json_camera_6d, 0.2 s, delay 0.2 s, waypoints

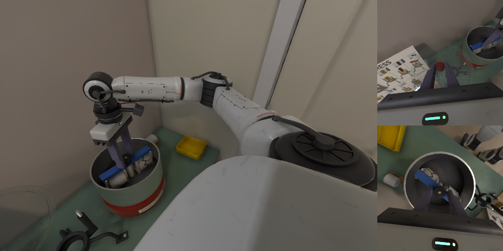R -219 113 533, 0 80 60, -17 59 -79, 50. L -367 178 234, -33 34 88, 83 -33 44, 28. Base. Camera 600, 0 -80 -60
{"right": {"position": [-0.219, 0.113, 0.533], "rotation": [0.985, 0.104, -0.137, -0.172, 0.586, -0.792], "gripper": 0.050}, "left": {"position": [-0.367, 0.178, 0.234], "rotation": [-0.446, -0.878, 0.177, 0.833, -0.334, 0.441], "gripper": 0.028}, "base": [0.000, 0.000, 0.000]}

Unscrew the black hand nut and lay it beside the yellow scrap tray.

{"right": {"position": [-0.218, 0.112, 0.534], "rotation": [0.799, 0.361, -0.480, -0.601, 0.474, -0.643], "gripper": 0.050}, "left": {"position": [-0.366, 0.177, 0.234], "rotation": [-0.443, -0.879, 0.178, 0.835, -0.332, 0.438], "gripper": 0.000}, "base": [0.000, 0.000, 0.000]}
